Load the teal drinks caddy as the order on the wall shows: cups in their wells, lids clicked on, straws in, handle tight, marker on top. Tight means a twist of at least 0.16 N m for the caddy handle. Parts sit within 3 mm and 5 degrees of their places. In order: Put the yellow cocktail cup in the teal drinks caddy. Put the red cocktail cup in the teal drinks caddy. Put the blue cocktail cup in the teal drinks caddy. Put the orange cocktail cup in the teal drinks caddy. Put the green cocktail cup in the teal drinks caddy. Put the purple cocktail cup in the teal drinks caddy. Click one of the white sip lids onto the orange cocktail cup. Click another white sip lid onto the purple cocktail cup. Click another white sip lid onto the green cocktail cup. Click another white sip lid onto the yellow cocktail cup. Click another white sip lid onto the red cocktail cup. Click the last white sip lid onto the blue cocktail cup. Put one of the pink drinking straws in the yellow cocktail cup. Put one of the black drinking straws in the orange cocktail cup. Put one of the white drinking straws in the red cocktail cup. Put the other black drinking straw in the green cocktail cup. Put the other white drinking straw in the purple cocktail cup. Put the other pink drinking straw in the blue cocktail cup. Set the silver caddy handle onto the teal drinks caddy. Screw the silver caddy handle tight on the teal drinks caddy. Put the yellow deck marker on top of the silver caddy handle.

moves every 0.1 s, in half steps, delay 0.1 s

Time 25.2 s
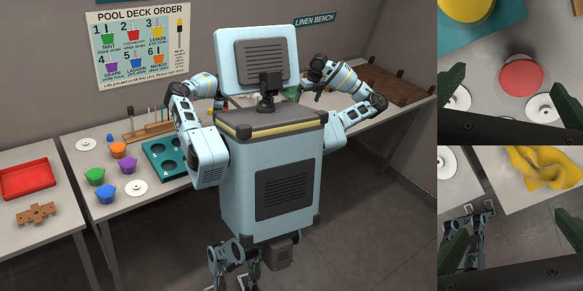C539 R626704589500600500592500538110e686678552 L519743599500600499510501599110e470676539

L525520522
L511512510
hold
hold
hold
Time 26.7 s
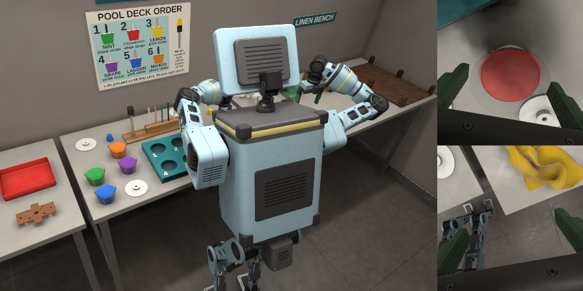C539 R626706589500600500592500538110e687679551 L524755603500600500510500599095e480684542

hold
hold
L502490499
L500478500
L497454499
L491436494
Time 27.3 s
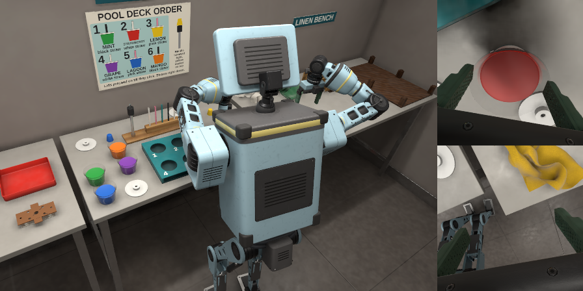C539 R626706589500600500592500538110e687679551 L524752603500600500510500599091e479683542

L476420484498498501500
L458416474
L440430459
L425450450500498500500
L415472444e411470449
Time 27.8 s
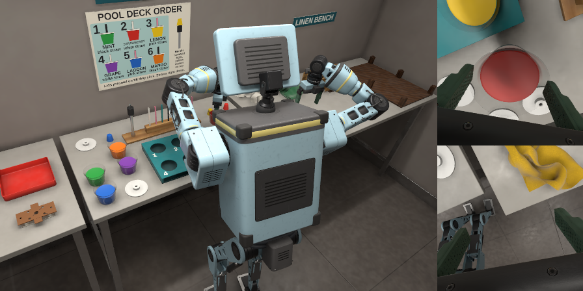C539 R626706589500600500592500538110e687679551 L513732596500600500510500600091e468671537

L410484440e412478443
L411492437e412488436
L411494437500498500500e419490432
L409498438
L410502440497498499500
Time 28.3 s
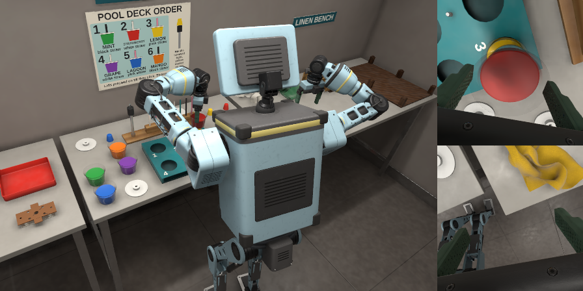C539 R626706589499600500592500538110e687679551 L489729580500600501508499600091e445666521

L416518443497498499500
L427532448
L447548462500498500500
L468554477
L485544490
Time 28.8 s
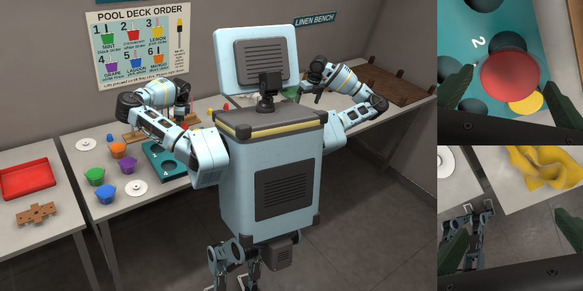C539 R626706589500600500592500538110e687679551 L470737567500600500506500600091e429670503

L495528496e501504502
L499512498e500500500
Le501500502
hold
hold
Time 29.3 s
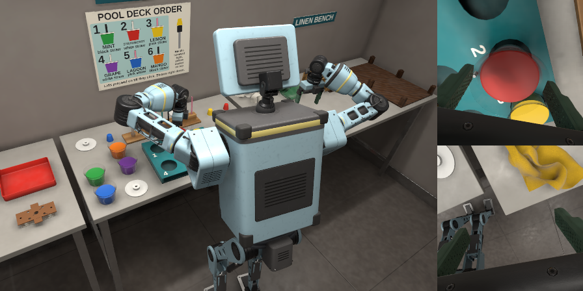C539 R626706589500600500592500538110e687679551 L469743566500600500506500600091e428673502

L500510500
L500522500
L500538500
L500546500
L500540500
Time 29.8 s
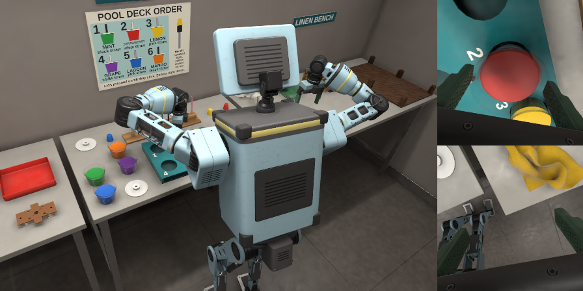C539 R626706589500600500592500538110e687679551 L469749566500600500506500600091e428675503

L500524500
L500510500
hold
hold
hold
L500502500500500500513
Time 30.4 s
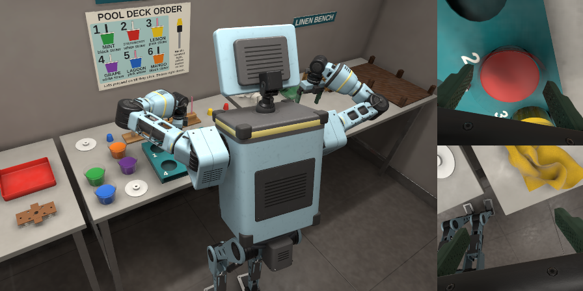C539 R626706589500600500592500538110e687679551 L469753566500600500506500600091e428678504

hold
hold
hold
L500492500
L500478500
L497462495
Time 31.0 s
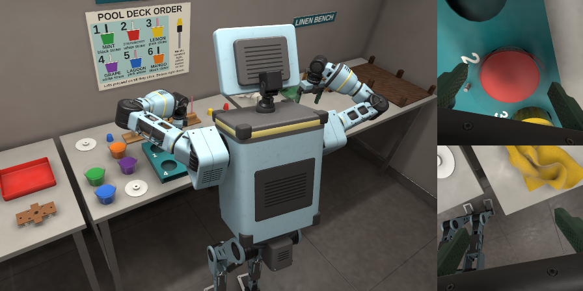C539 R626706589500600500592500538110e687679551 L469753566500600500506500600104e428678504

L489454486
L474456464e481474458
L453466437500498500500
L439478418
L433486409498498501500
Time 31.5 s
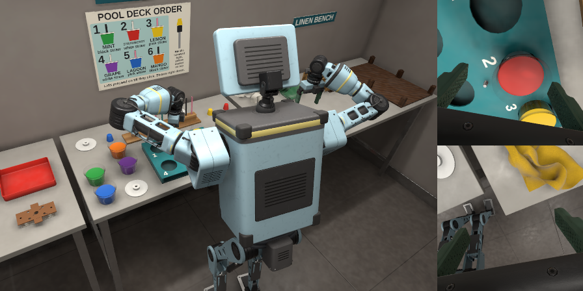C539 R626706589500600500592500538110e687679551 L463742558500600501506499600104e423673494

L434492411498498501506
L433496412498498501500
L432498410500496500500
L433498409
L433500409498498501500
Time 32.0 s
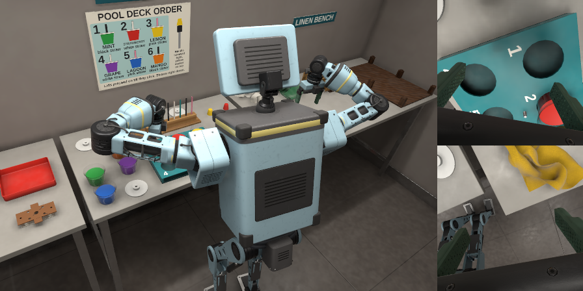C539 R626706589500600500592500538110e687679551 L445740534500600501504499600110e416678462

L432500410498498501500
L432500410498498501500
L432500410498496501500
L432502410e539540406
L432502410498498501500e542546414
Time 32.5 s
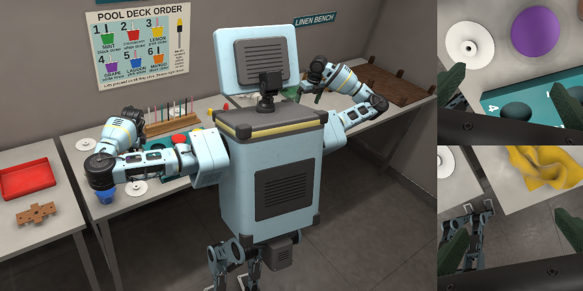C539 R626706589500600500592500538110e687679551 L427740509500600500501500600110e421688432

L434504411498498501500
L433506409
L433510412498496501500
L436516417e539526453
L451520434
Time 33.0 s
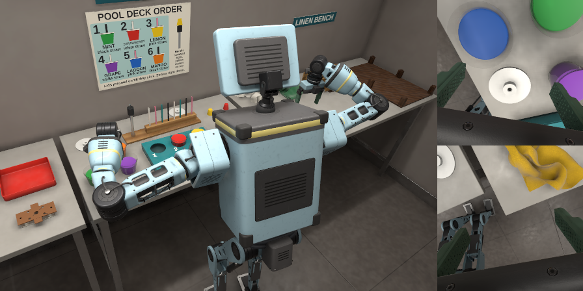C539 R626706589500600500592500538110e687679551 L409742484500600500499500600110e433697411

L469522460
L484518482
hold
L499502498
hold
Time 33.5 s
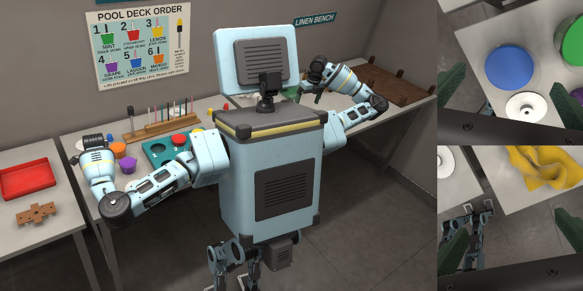C539 R626706589500600500592500538110e687679551 L401747474500600500499500600110e437700406

hold
L505508501
L508520502
L507530500
L507536500
L504532500e503504498
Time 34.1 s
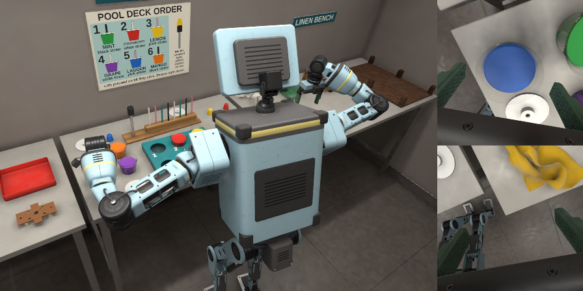C539 R626706589500600500592500538110e687679551 L403751474500600500499500600110e438700406

L500522500e501508502
L500510500
L500504500
hold
L500500500500500500470
